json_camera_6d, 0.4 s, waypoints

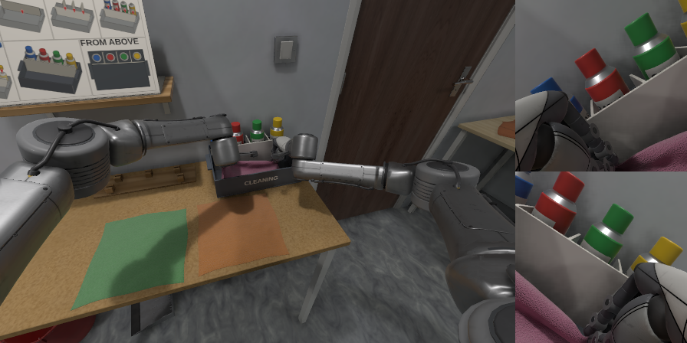R 74 -53 866, -15 55 82, -23 -83 51, 0, tips 18 44 133, 26 53 136, 6 56 132, -12 51 132. L -112 -45 821, -4 51 86, 27 83 -48, 0, tips 18 -46 132, 26 -53 135, 6 -57 132, -11 -51 132. Base. Head -15 38. Camera 545, 0 -78 -62
{"right": {"position": [0.074, -0.053, 0.866], "rotation": [-0.960, 0.112, -0.256, -0.233, -0.828, 0.510], "gripper": 0.000, "thumb": [0.018, 0.044, 0.133], "index": [0.026, 0.053, 0.136], "middle": [0.006, 0.056, 0.132], "ring": [-0.012, 0.051, 0.132]}, "left": {"position": [-0.112, -0.045, 0.821], "rotation": [0.961, -0.218, 0.169, 0.273, 0.835, -0.478], "gripper": 0.000, "thumb": [0.018, -0.046, 0.132], "index": [0.026, -0.053, 0.135], "middle": [0.006, -0.057, 0.132], "ring": [-0.011, -0.051, 0.132]}, "base": [0.000, 0.000, 0.000], "head": [-0.262, 0.663]}

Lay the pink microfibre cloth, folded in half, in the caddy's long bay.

{"right": {"position": [0.072, -0.051, 0.875], "rotation": [-0.960, 0.113, -0.258, -0.230, -0.844, 0.484], "gripper": 0.000, "thumb": [0.022, 0.076, 0.116], "index": [0.018, 0.031, 0.124], "middle": [0.006, 0.052, 0.130], "ring": [-0.012, 0.052, 0.132]}, "left": {"position": [-0.113, -0.029, 0.834], "rotation": [0.959, -0.226, 0.173, 0.282, 0.840, -0.464], "gripper": 0.000, "thumb": [0.021, -0.075, 0.116], "index": [0.019, -0.031, 0.124], "middle": [0.006, -0.054, 0.130], "ring": [-0.011, -0.051, 0.132]}, "base": [0.000, 0.000, 0.000], "head": [-0.262, 0.663]}
